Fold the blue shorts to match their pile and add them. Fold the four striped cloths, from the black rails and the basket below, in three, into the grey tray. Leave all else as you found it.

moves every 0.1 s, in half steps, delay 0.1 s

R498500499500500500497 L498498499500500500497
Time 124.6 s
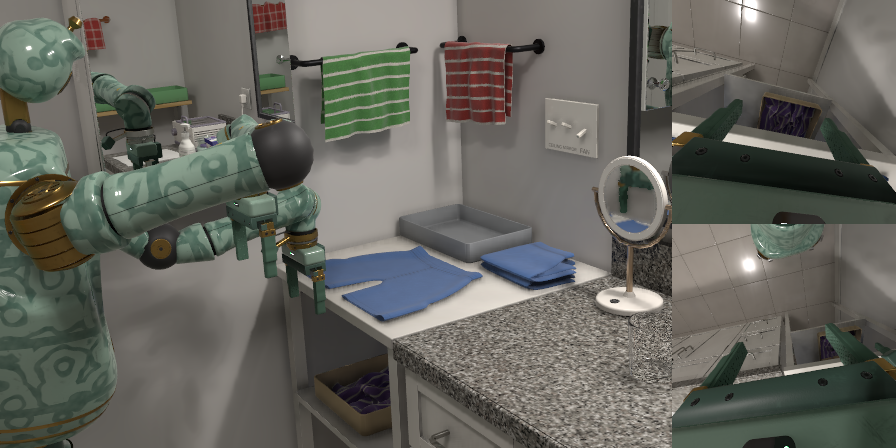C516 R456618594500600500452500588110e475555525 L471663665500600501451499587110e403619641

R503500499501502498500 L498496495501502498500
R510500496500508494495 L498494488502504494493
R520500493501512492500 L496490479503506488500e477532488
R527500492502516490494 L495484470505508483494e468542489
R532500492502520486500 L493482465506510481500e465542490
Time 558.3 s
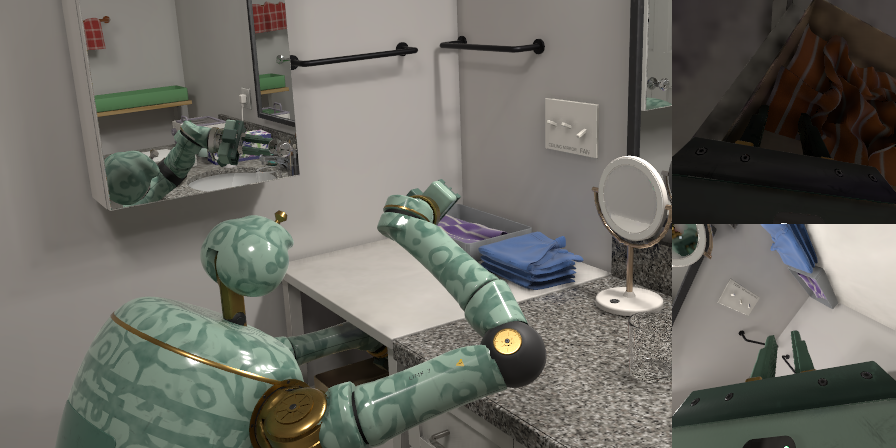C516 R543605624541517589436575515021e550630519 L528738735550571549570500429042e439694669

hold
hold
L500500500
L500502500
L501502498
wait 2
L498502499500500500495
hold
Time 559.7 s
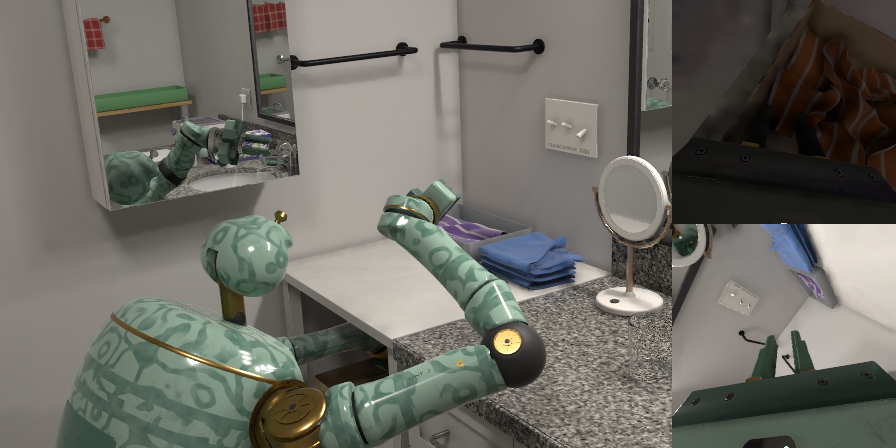C516 R543605624541517589436575515021e551630519 L528738735551570550570500429034e439694669

hold
L498502499
L498502499499500502497
hold
hold
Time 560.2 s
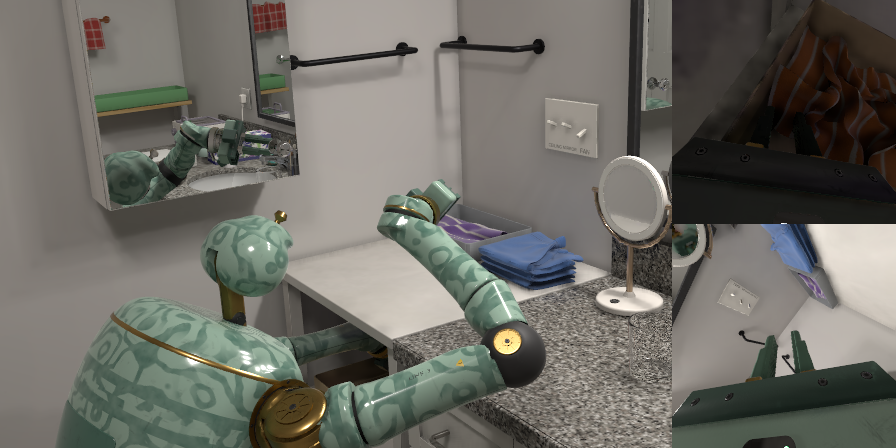C516 R543605624541517589436575515021e551630519 L528738735551570550570500429028e439694669

L498502499500500500496
hold
hold
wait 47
L498504499498500499495
hold
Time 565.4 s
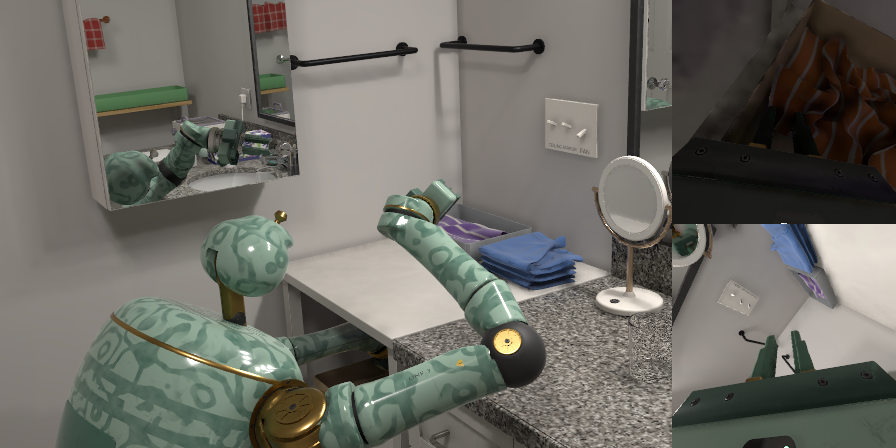C516 R543605624541517589436575515021e551630519 L528738735551570550570500429024e439694669

L498504499499498502500
hold
hold
hold
L498504499500500500496
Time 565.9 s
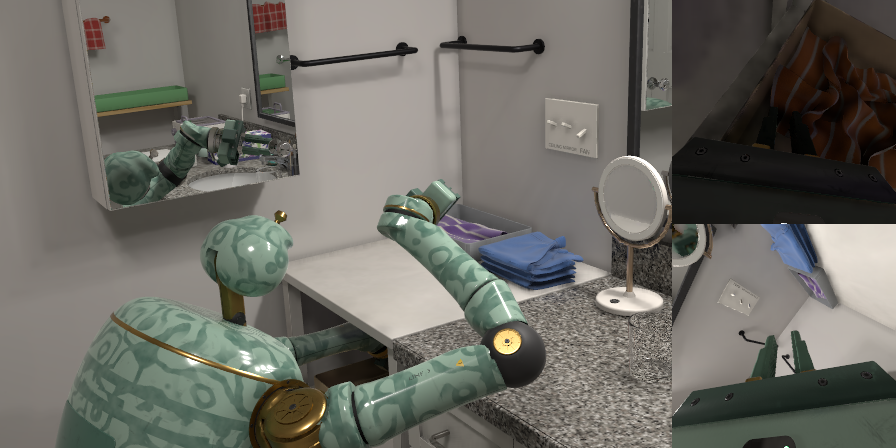C516 R543605624541517589436575515021e551630519 L528738735551570550570500429019e439694668

hold
L498504499499500502497
hold
L498504499499500502497
hold
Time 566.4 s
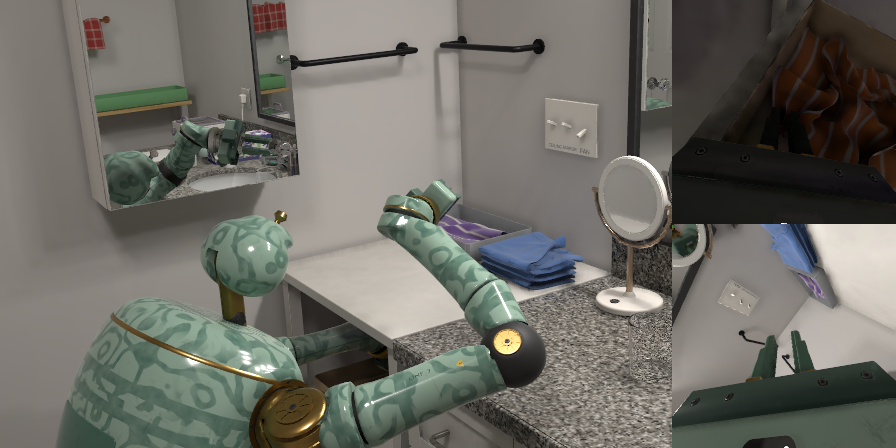C516 R543605624541517589436575515021e551630519 L528738735550570550570500429010e439694668

hold
hold
L498504499500500500497
hold
L497504501499500502504
hold
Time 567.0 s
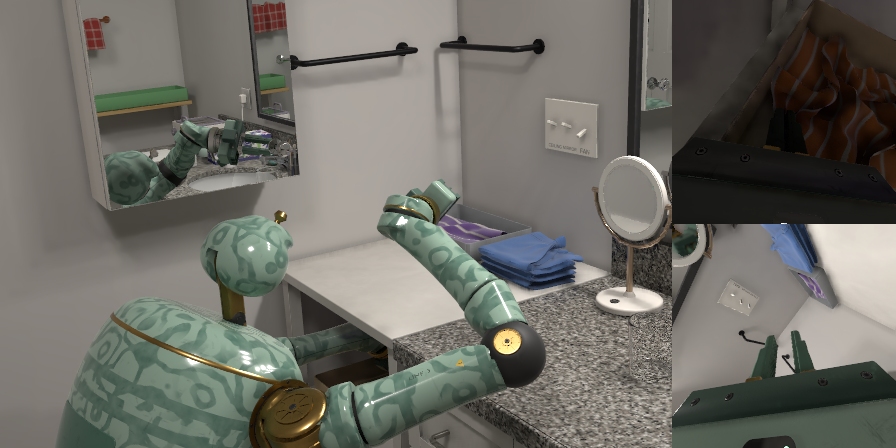C516 R543605624541517589436575515021e551630519 L528738735551570550570500429004e439694668

L498504499500500500495
hold
hold
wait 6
L495492496498500499500
L491478490496498498500
